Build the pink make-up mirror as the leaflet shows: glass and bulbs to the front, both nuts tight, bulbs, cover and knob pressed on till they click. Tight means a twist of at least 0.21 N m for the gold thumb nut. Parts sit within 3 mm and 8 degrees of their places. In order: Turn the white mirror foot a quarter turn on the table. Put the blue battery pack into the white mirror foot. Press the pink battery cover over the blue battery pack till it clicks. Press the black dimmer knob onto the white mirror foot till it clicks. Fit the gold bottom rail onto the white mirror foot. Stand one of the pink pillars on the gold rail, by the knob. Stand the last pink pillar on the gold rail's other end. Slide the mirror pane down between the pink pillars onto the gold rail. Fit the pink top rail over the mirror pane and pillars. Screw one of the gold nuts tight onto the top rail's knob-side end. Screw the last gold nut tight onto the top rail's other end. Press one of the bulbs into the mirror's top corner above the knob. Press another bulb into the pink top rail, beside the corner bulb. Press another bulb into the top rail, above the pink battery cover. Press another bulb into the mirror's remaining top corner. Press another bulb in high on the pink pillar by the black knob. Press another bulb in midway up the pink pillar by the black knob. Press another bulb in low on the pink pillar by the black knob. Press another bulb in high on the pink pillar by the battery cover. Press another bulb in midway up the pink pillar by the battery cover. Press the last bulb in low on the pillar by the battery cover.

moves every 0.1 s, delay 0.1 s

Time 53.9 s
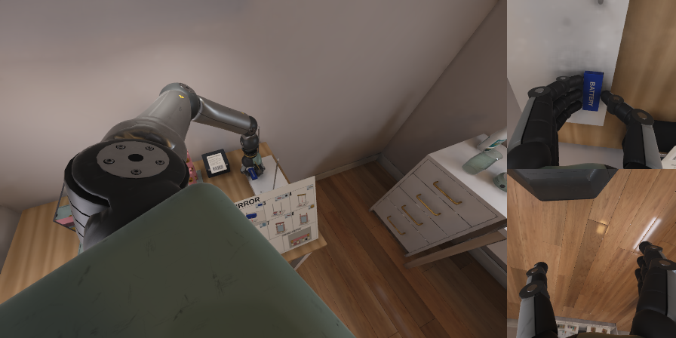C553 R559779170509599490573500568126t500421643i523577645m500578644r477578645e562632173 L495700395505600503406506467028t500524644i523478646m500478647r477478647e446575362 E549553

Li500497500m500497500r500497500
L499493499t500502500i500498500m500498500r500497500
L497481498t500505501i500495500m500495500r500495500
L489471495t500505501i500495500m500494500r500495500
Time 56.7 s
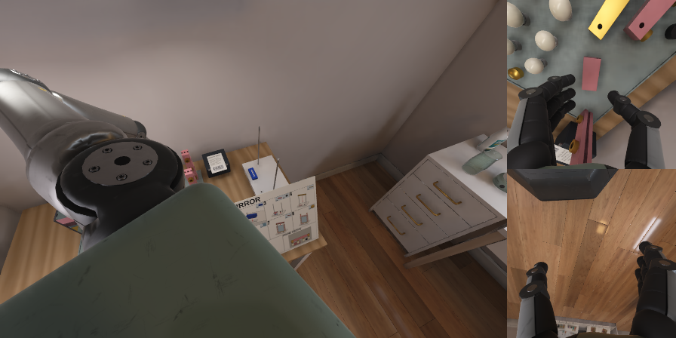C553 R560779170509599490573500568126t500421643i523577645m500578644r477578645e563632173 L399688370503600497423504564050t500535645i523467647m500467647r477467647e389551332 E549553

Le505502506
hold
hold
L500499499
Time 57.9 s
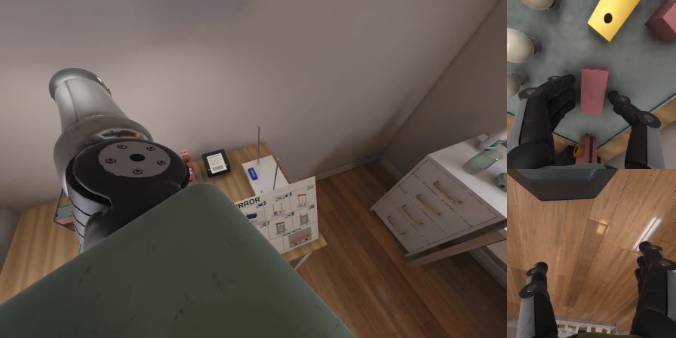C553 R560779170509599490573500568126t500421643i523577645m500578644r477578645e563632173 L400704368503600497424504565050t500535645i523467647m500467647r477467647e404559346 E549553

hold
L500499500t500496500i500503500m500503500r500504500
Lt500493500i500507500m500507500r500507500
Lt500490500i500510500m500510500r500510500
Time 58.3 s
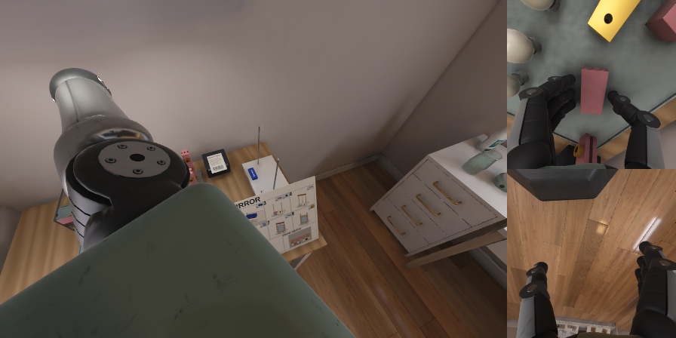C553 R559779170509599490573500568126t500421643i523577645m500578644r477578645e563632173 L400704368503600497424504565047t500533645i523468647m500469647r477469647e404559347 E549553

Lt500495500i500505500m500505500r500505500
Lt500494500i500505500m500505500r500505500
Lt500495498i500502499m500502499r500502499
Lt500486495i500506498m500506498r500507498
Lt500478492i500510497m500510497r500511497
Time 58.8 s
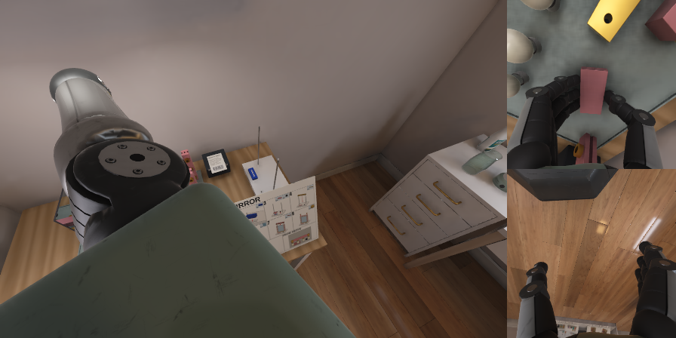C553 R560779170509599490573500568126t500421643i523577645m500578644r477578645e563632173 L400704368503600497424504565034t500527645i523475646m500476646r477476647e404559347 E549553

L500493499t500479492i500511497m500511497r500511497
L500481499t500479493i500512497m500512497r500512497e485486489
Re500500500 L500474499e484481486
L499473499
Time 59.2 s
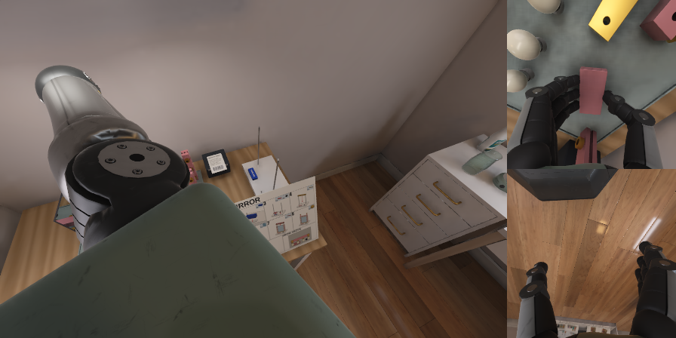C553 R559779170509599490573500568126t500421643i523577645m500578644r477578645e562632173 L400699368503600497424504565031t500525644i523476646m500476646r477476646e400556344 E549553

L499480499t500480493i500511497
L501490500499500500500
L500498499499500500500
hold
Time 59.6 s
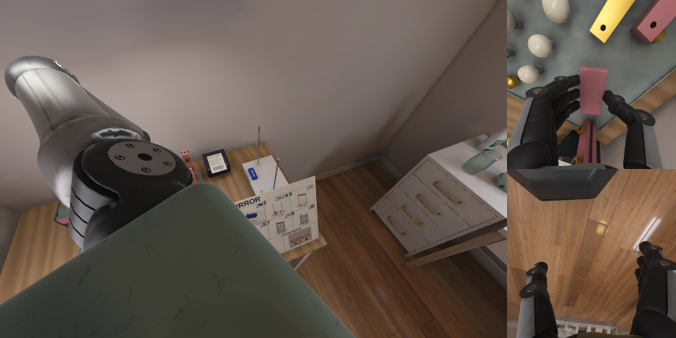C553 R560779171509599490573500568126t500421643i523577645m500578644r477578645e563632174 L399693368503600496424505565031t500525644i523476646m500476646r477476646e396550340 E549553

Lt500481493i500510497m500510497r500511497
L501494494500499500500
L503486484500497500500
L508478473500495500500
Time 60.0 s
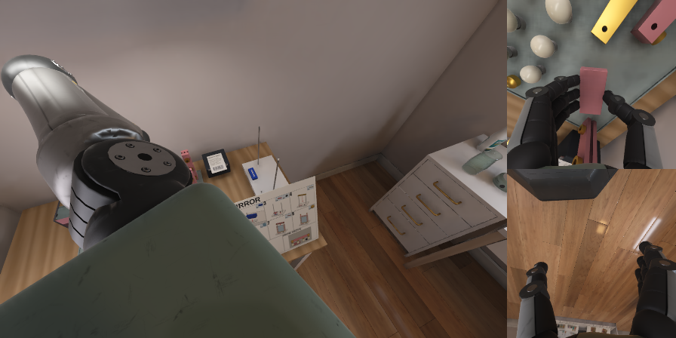C553 R560779170509599490573500568126t500421643i523577645m500578644r477578645e563632173 L400691367503600496423505564031t500525644i523476646m500476646r477476646e395549339 E549553

L515471462500492500500
L527468458500489500500
L541472462500487500500
L552481472500486500500
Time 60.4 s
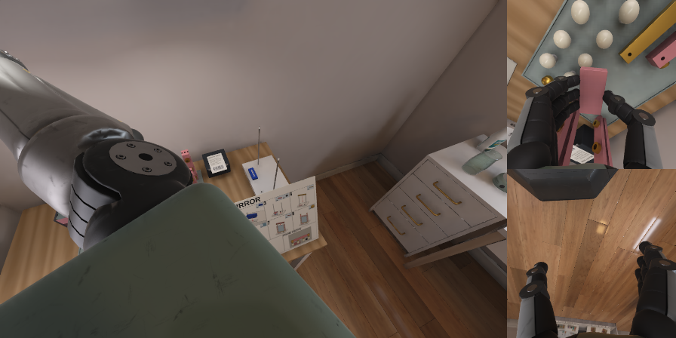C553 R560779171509599490573500568126t500421643i523577645m500578644r477578645e563632174 L409679351503600497415504553031t500525644i523476646m500476646r477476646e388539329 E549553

L561490482500486499500
L565497492500486499500e509520517
L566503501500486500500
L564507508500486500500
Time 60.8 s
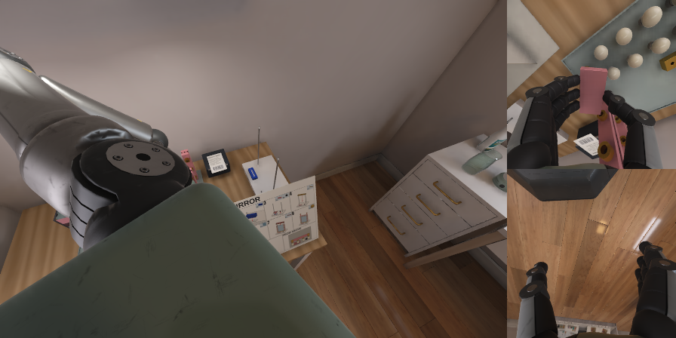C553 R559779171509599490573500568126t500421643i523577645m500578644r477578645e563631173 L434675344504600499406504534031t500525644i523476646m500476646r477476646e388540330 E549553

L565510514499486499500
L561512521499486499500
L557513526500486500500
L555513532501485500500
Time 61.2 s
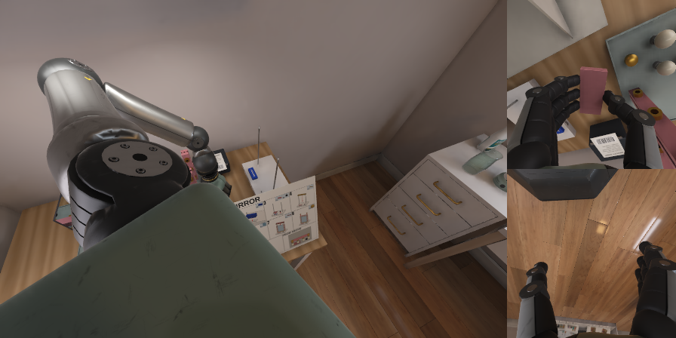C553 R559778171509599490573500568126t500421643i523577645m500578644r477578645e563631173 L461680352504600499401504514031t500525644i523476646m500476646r477476646e402554346 E549553

L549513537500485500500e547521527
L543513543500484500500
L537512551501484500500
L527510552500484500500
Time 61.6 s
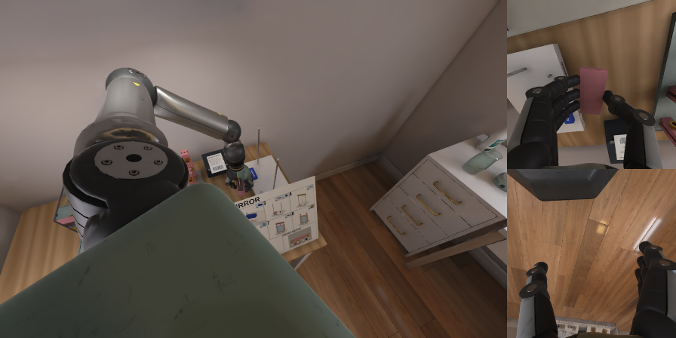C553 R559779170509599490573500568126t500421643i523577645m500578644r477578645e563632173 L482687369504600500401504490031t500525644i523476646m500476646r477476646e422564358 E549553

L518506553501485500500
L509503545501488500500
L502501533501491500500
L499499520501494500500
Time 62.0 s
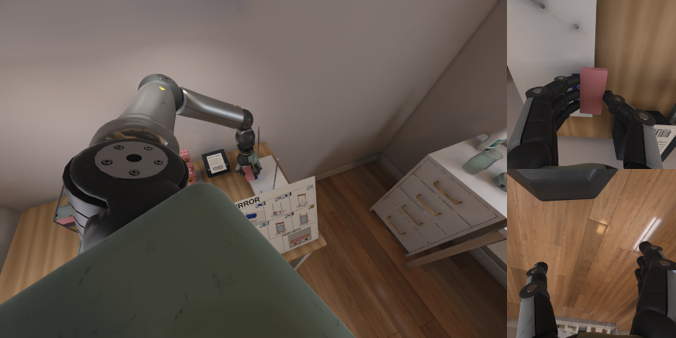C553 R559779170509599490573500568126t500421643i523577645m500578644r477578645e562632173 L490690390503600500405503470031t500525644i523476646m500476646r477476646e436570361 E549553

L499499507
hold
L500499499
hold
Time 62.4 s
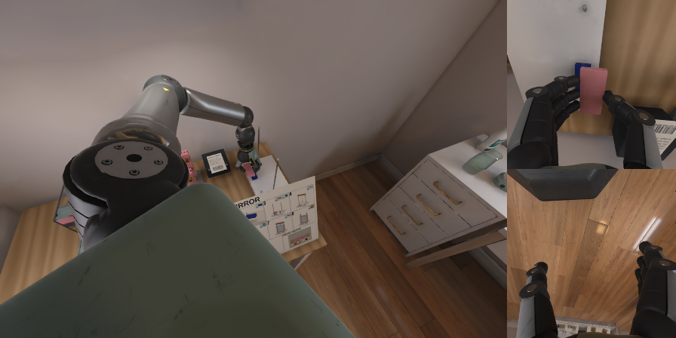C553 R559779170509599490573500568126t500421643i523577645m500578644r477578645e562632173 L490690394503600501406503467031t500525644i523476646m500476646r477476646e439570362 E549553

L504503500
L511511502
L513515503501501499500
L509514503
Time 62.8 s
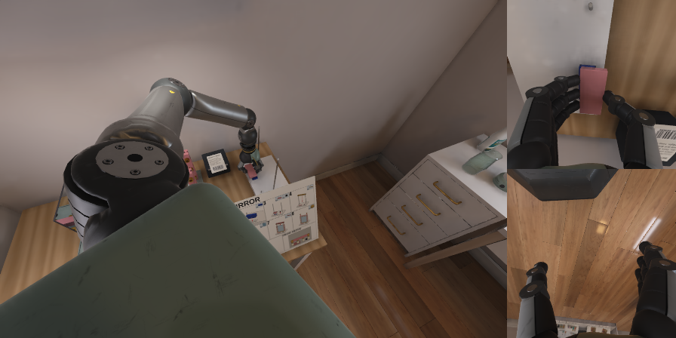C553 R559779170509599490573500568126t500421643i523577645m500578644r477578645e563632173 L493693395503600501406504467031t500525644i523476646m500476646r477476646e442572362 E549553

L504510501
L501507499
L500504499
hold
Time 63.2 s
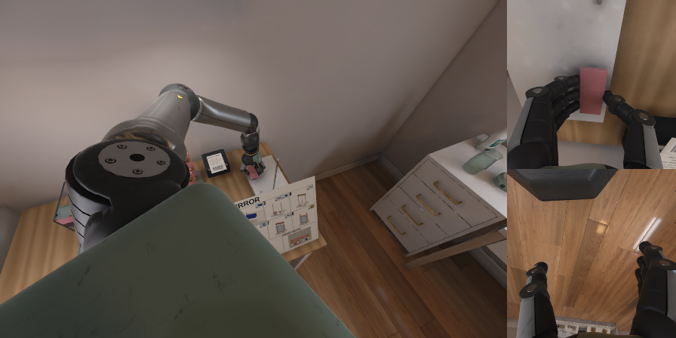C553 R559779170509599490573500568126t500421643i523577645m500578644r477578645e562632173 L494698396504600502406504467031t500525644i523476646m500476646r477476646e446576362 E549553

hold
hold
L500501499
L500503499
L499504498
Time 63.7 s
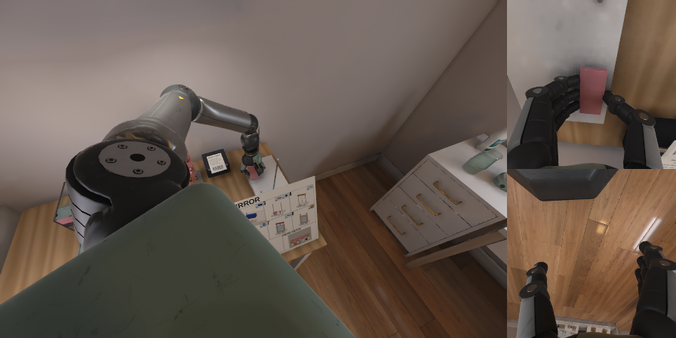C553 R559779170509599490573500568126t500421643i523577645m500578644r477578645e562632173 L495699396504600502406504467031t500525644i523476646m500476646r477476646e447577362 E549553

L499503499
L500502499
hold
hold
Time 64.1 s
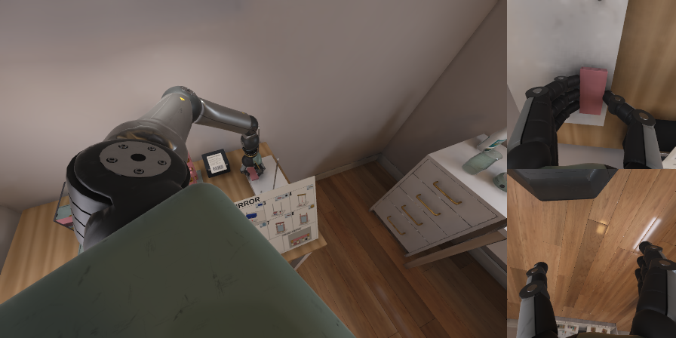C553 R559779171509599490573500568126t500421643i523577645m500578644r477578645e562632173 L494700396504600502406504467031t500525644i523476646m500476646r477476646e447577362 E549553

L500499499
L500497499500500500500
hold
hold
Lt500484495i500506499m500511497r500506498
